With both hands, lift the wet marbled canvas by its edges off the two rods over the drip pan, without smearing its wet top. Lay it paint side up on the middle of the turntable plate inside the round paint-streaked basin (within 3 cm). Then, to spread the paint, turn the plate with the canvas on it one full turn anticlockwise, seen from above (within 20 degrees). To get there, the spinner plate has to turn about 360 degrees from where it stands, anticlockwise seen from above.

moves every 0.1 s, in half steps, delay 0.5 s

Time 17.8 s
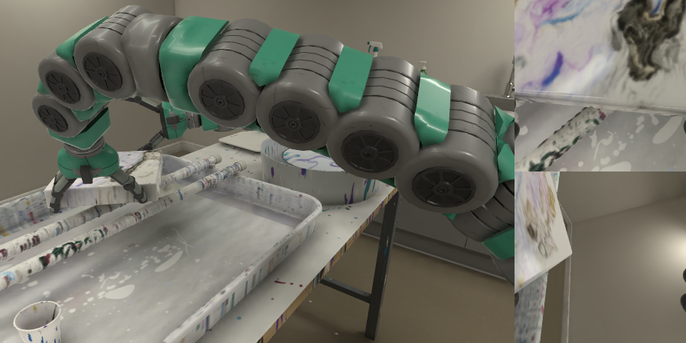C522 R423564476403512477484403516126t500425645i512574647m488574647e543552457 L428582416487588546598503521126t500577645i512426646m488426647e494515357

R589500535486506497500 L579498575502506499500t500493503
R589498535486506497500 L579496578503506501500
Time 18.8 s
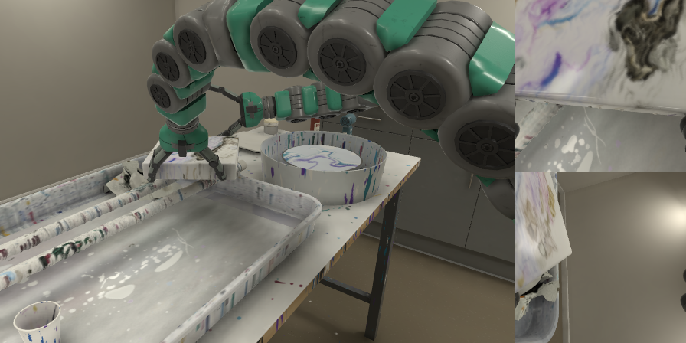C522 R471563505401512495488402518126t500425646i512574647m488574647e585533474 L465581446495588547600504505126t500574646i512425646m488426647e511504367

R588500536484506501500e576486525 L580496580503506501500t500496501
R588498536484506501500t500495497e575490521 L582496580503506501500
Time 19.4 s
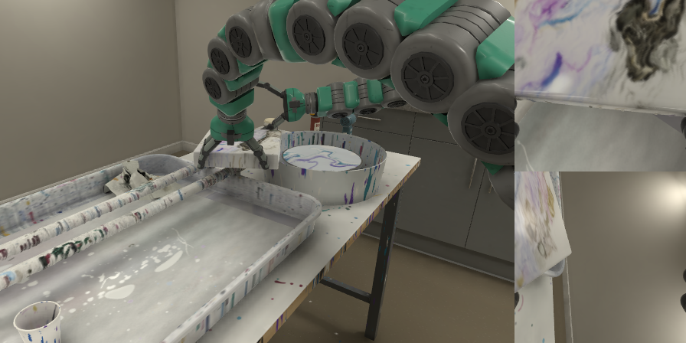C522 R501563524401512505489402519126t500425646i512574647m488574647e613528485 L489581465500588548600503494126t500574646i512426647m488426647e522502380

R587502539482508502500 L585500581503506501500
R587500539483508504500t500497499e561488513 L585498581503506501500
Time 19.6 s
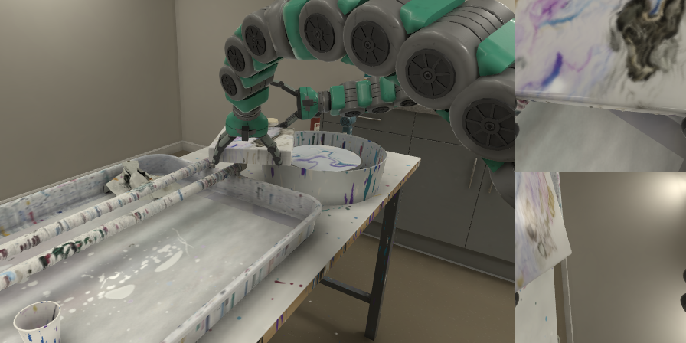C522 R508563528401512507490402519126t500425645i512574647m488574647e622527487 L495581470501588548600504492126t500575646i512426647m488426647e527502385

R584500539483508504500e556486514 L585498581504506500500
R584504539483508504500t500498499e555494512 L585500581504506500500
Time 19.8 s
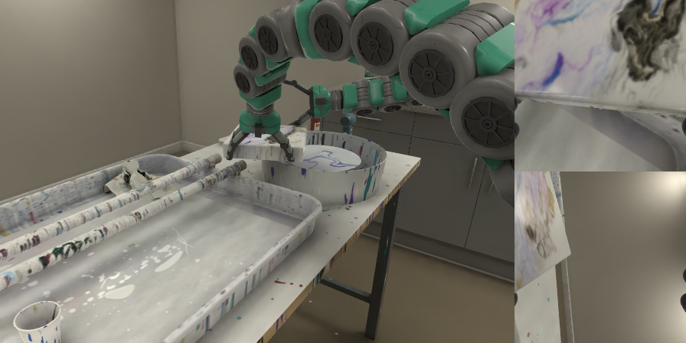C522 R518563534401512511490402519126t500424644i512574647m488574647e630527489 L503581476503588548599503488126t500575645i512426647m488426647e531502390

R584510539483508504500 L587510580503506501500
R580522536482506505500 L585520576502506499500
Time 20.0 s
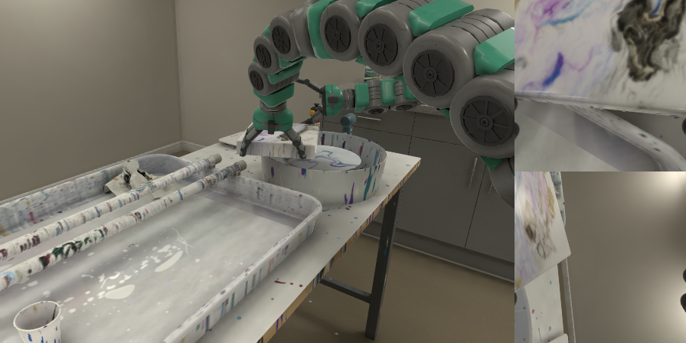C522 R531563542402513514490402519126t500424645i512574647m488574647e637527490 L513581484505588547599503484126t500576645i512427647m488426647e536503395

R562538527482504505500 L571534566504504500500
R543550515484504505500 L552548552504502500500
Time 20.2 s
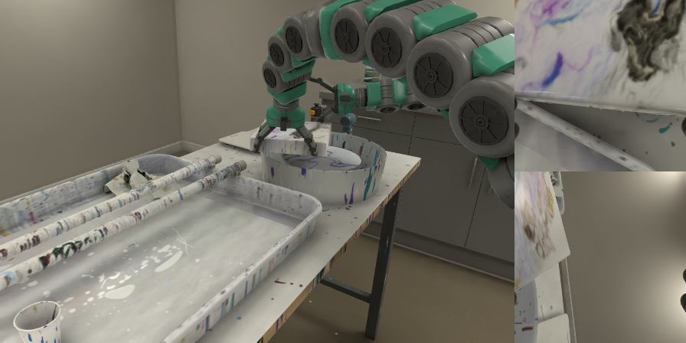C522 R541563548402512518491402519126t500424645i512574647m488574647e644526491 L521581491506588547598503480126t500575645i512426646m488426647e541505401

R522554500t500497499e513530513 L538554537
R506550491e504520514 L526550526t500494503i500506503
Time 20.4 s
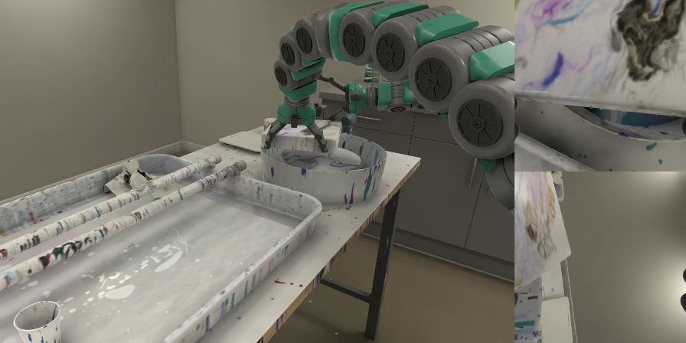C522 R550563554403512522492402519126t500424645i512574647m488574647e650526493 L529581498508588547597503477126t500575645i512426646m488426647e545506406

R496540486482500505500t500498499 L517534520
R490526485 L514520517
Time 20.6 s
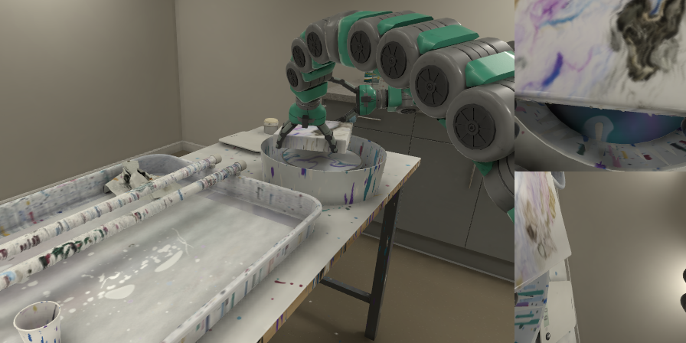C522 R560566559404513524492402520126t500424645i512574647m488574647e656528494 L536584504510588546596503474126t500575645i512426646m488426647e550510412

R488516484 L511512517
R488514481 L510510515i500506502
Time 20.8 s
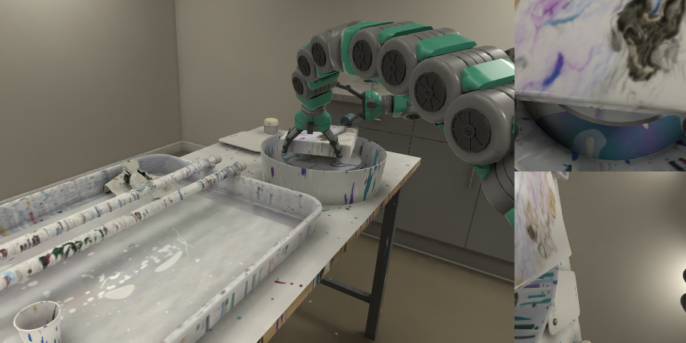C522 R564570562404512525493402520126t500424645i512574647m488574647e659531495 L539588507510588547596503472126t500575645i512426646m488426647e552514415

R488512481t500496498 L510508515
R488510481t500495498 L510506515t500496501
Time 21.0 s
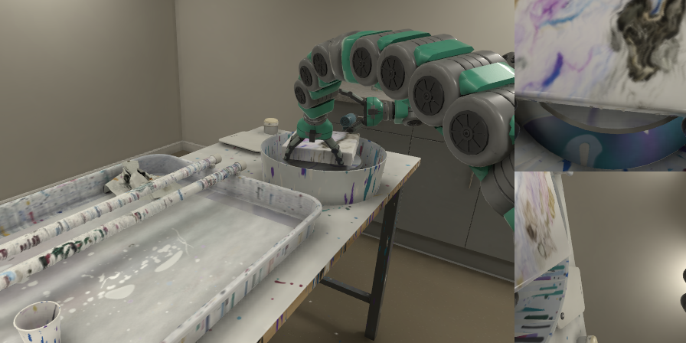C522 R566576563404512526493402520126t500425646i512574647m488574647e660534497 L541595508511588546596503472126t500575646i512426647m488426647e553517417

hold
hold
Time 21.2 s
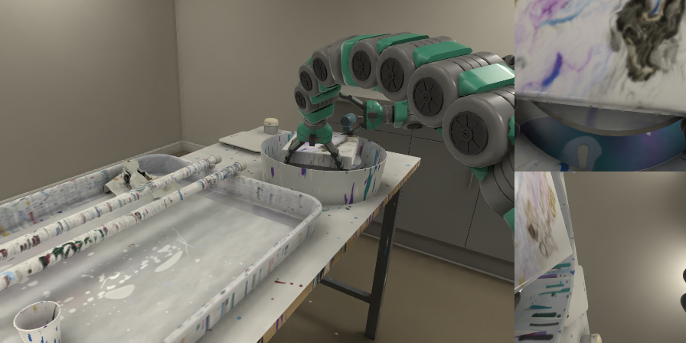C522 R566578563405512527493402520126t500426646i512574647m488574647e660536497 L542596508511588547596503472126t500574646i512426647m488426647e553518418

Rt500494498
hold
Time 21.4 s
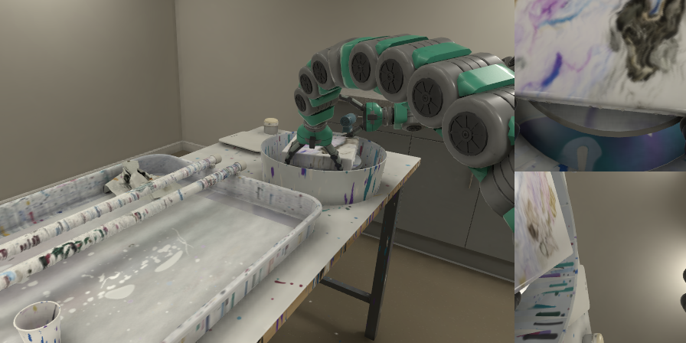C522 R566580563405513527493402520126t500426646i512574647m488574647e659537498 L542598508511588547596503472126t500574646i512426647m488426647e553519418

R488502484 Li500507502
R490502488t500494497 L509500513
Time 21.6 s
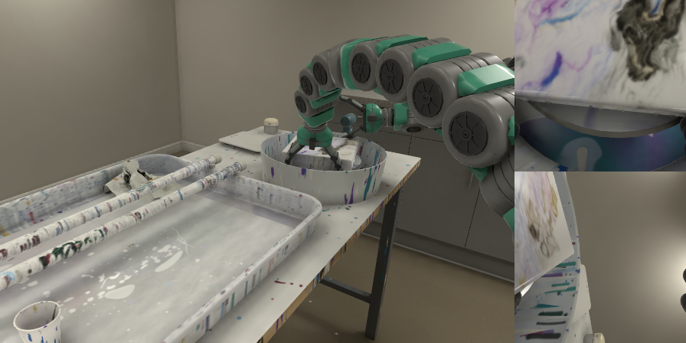C522 R566581563405513527493402520126t500426646i512574647m488574647e659538498 L542599508510588547596504472126t500575646i512426647m488426647e553519418

R490502492 L508500509
R496502500 L505500504t500495501
R498502508 L503500498
R501502513 L500500493t500496501
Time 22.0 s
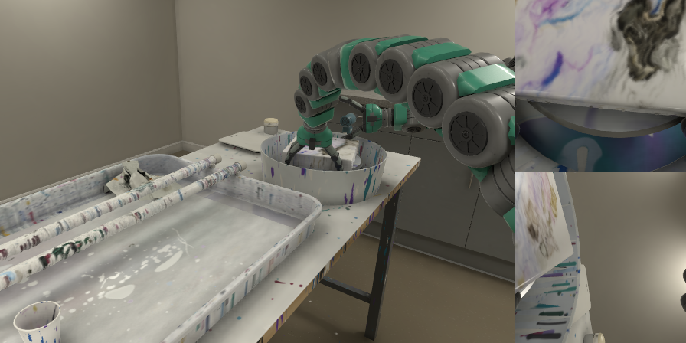C522 R566581563405513527493402520126t500426646i512574647m488574647e659538498 L542599508510588547596504472126t500575646i512426647m488426647e553519418

R505502516 L497500488
R508502516t500500499 L495500484t500502500i500498500
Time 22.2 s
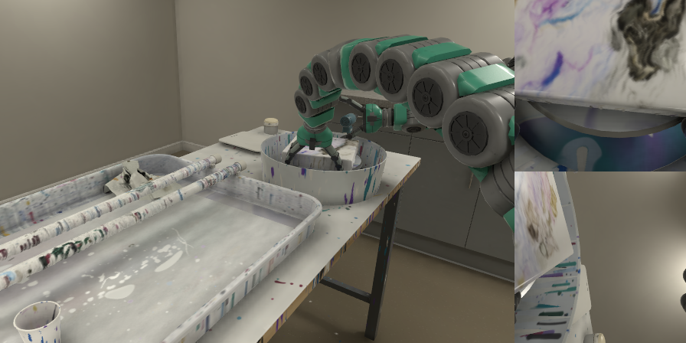C522 R566581563404513527493402521126t500426646i512574647m488574647e659538498 L542599508510588547596504472126t500575646i512426646m488426647e553519418

R507498515t500503502 L496496486t500504499i500495498
R505486511t500504502 L495482489i500495498
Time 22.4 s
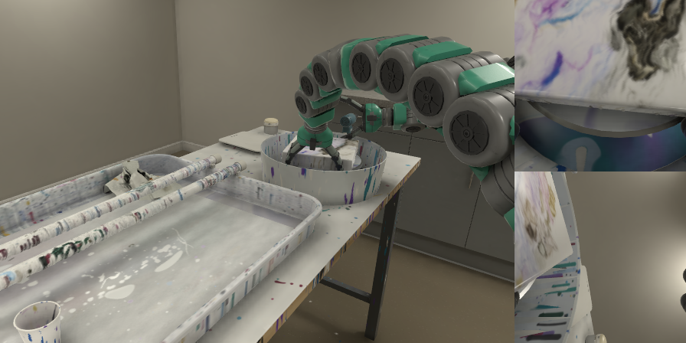C522 R566581564404513526493403522126t500425645i512574647m488574647e658538499 L542599508510587547596503473126t500574646i512427647m488426647e553518417

R503470505t500504502 L495466492
R501456502 L490446485i500498499
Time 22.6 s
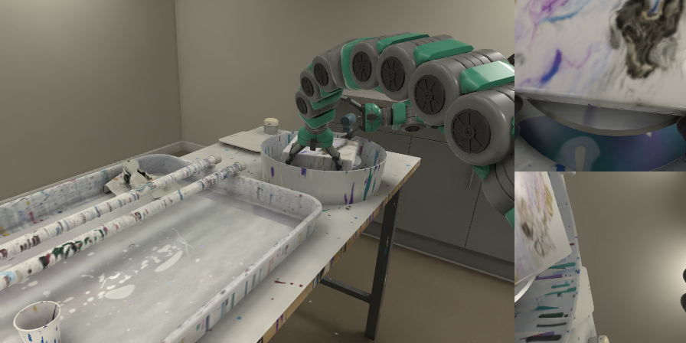C522 R566581565404512525494403525126t500421644i512574647m488574647e657538500 L542599508510587548596504473125t500571646i512431648m488426647e553518417

R498450501 L484430475t500501500
R488454489498504494500 L467422457500496500500i500499500
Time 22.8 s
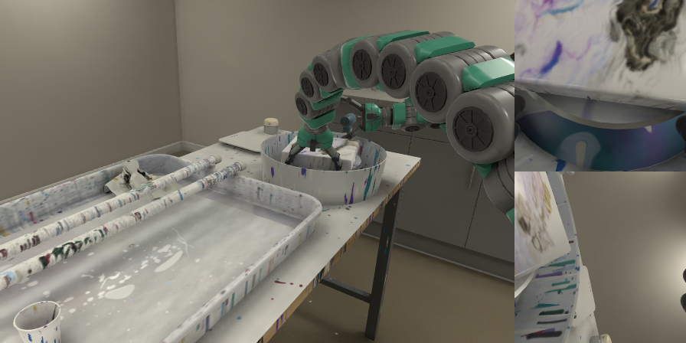C522 R567581566404512525495404527126t500420643i512574647m488574647e657539501 L541599506510587548596504474125t500571647i512432648m488426647e552517415

R476464470496508486500 L453424442500490500500
R459476448493514478500 L446438430497486499500
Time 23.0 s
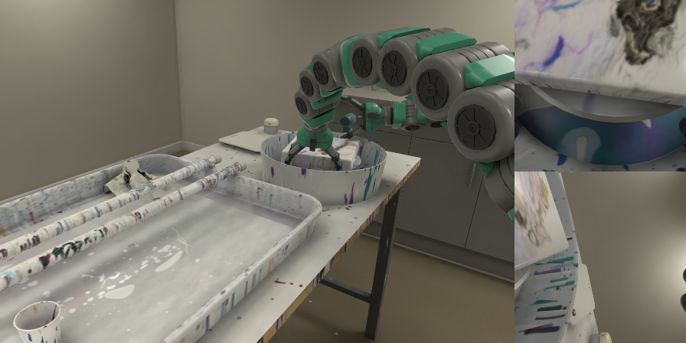C522 R567581567404512525495404527126t500422644i512574647m488574647e657538501 L541598505510587548596504474126t500573646i512429648m488426647e552515414

R446492430492518472500 L445452426497484499500
R439496423489520469500e454410432 L444466424497484499500
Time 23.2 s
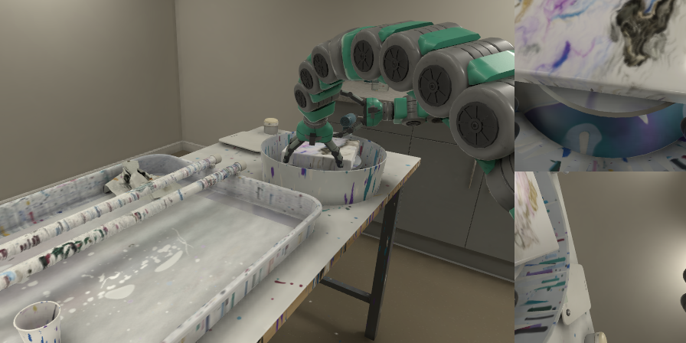C522 R567575568404512525495404527126t500425645i512574647m488574647e657535500 L540592503510587548596503474126t500574646i512427647m488426647e552512412

R441502424488522467500e431406430 L446474428499484498500
R440504422489522464500e409406425 L445476429500484500500e473472436
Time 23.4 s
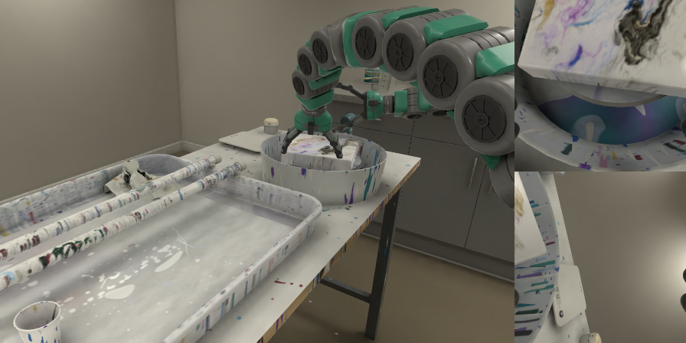C522 R566571567404514526494404528126t500425646i512574647m488574647e657531499 L537584499509587549597504475126t500575646i512426646m488426647e550506407

R441504424490520466500e393412422 L447482432498484501500
R451502439491518470500e389422424 L453484442498486501500
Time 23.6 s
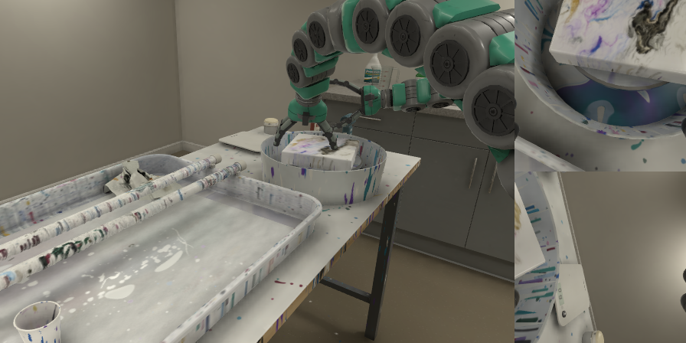C522 R562568562407521530488406531126t500425646i512574647m488574647e656523494 L531577492507587549598504480126t500575646i512426646m488426647e548500400

R460506449492514477500e392438429 L462490448497488499500
R463504457493512478500e390450425 L466496455499490498500
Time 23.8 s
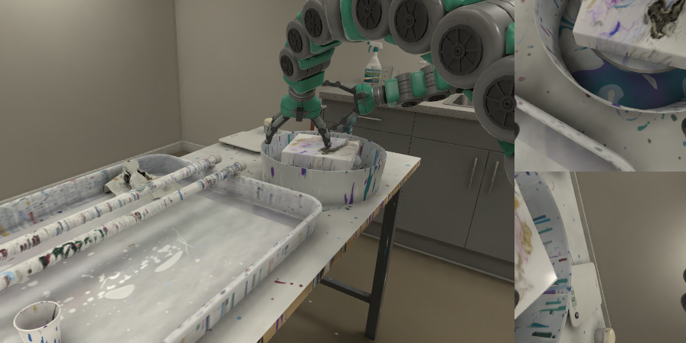C522 R558568556411529535483407533126t500425646i512574647m488574647e653515487 L527574486504587549599504485126t500575646i512426646m488426647e546496393

R467502460494512480500 L466496455499490498500
R469502463494512483500 L466494455500490500500
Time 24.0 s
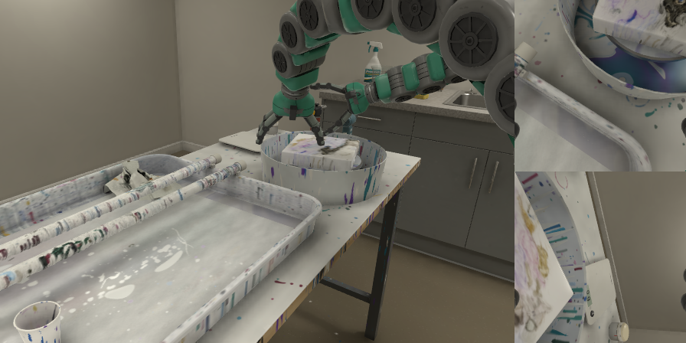C522 R551569548418540540475411539126t500425646i512574647m488574647e644506479 L521571478502587549599503490126t500575646i512426647m488426647e543492386

R471504466494512483500e397490417 L466492455498490501500
R470504465494510483500 L464494454498490501500
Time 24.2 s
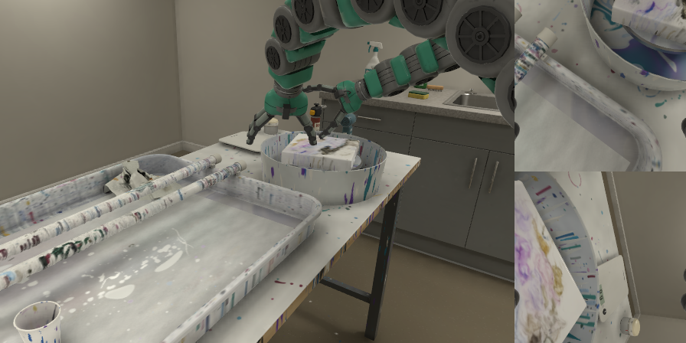C522 R545569540428553545467417545126t500425646i512574647m488574647e634498472 L514568470498587550600504497126t500575646i512426647m488426647e541490380

R471504466494512483500 L458496446499490498500
R471506466494512483500e419526429 L453496438499488498500
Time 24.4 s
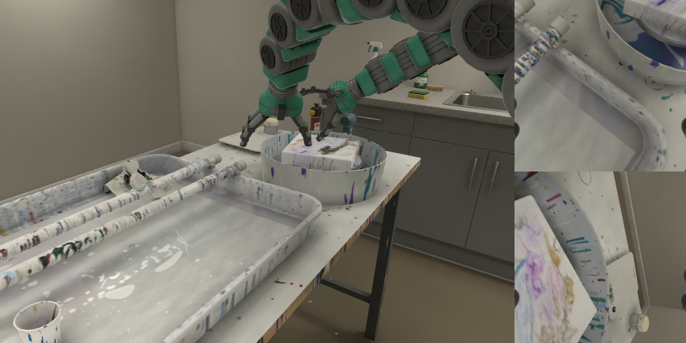C522 R541570535434559546463421549126t500425646i512574647m488574647e623493465 L511568465497587549600503501126t500575646i512426647m488426647e539489376

R474508471494512483500e435530447 L445494429500488500500
R482510483495512484500 L439494420500486500500
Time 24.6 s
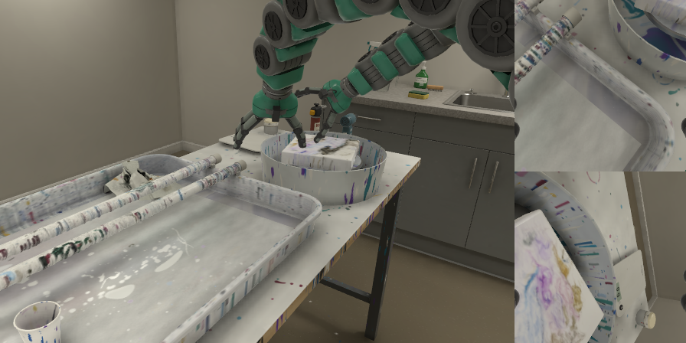C522 R538570531440564548461424552126t500425646i512574647m488574647e611490456 L507568460495587549600503505126t500575646i512426647m488426647e538488372

R489514490494508487500 L435494418500488500500
R495514496496504493500 L444494427498490501500
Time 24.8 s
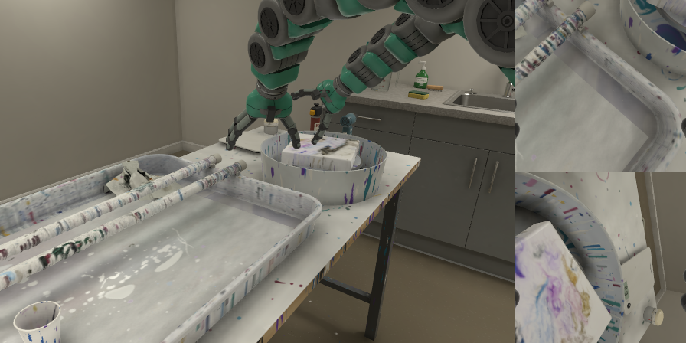C522 R535571528446569549458428555126t500425646i512574647m488574647e601490447 L503567456492587549600504509126t500575646i512426647m488426647e537486369

R497510499 L455498441
R501508502 L467500457497496499500
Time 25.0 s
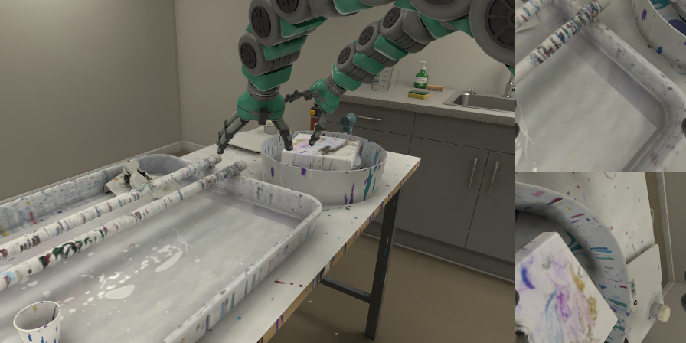C522 R532571524453573550456432559126t500425646i512574647m488574647e591493439 L498566449491587548599503513126t500575646i512426647m488426647e535485364

R500506500 L477502472499498498500
hold
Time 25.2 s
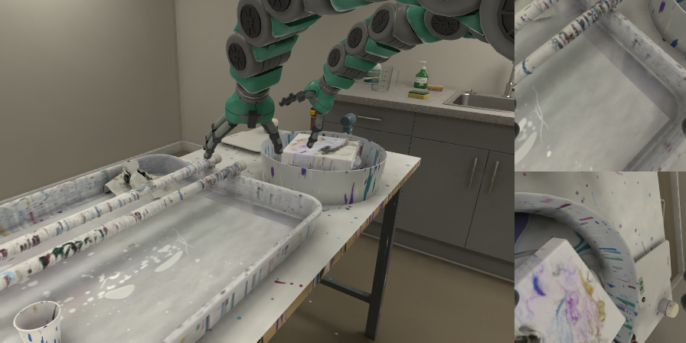C522 R530572522461577550454436562126t500425646i512574647m488574647e586497434 L492566441489587548598503518126t500575646i512426647m488426647e532484357

L498500497
R500500500
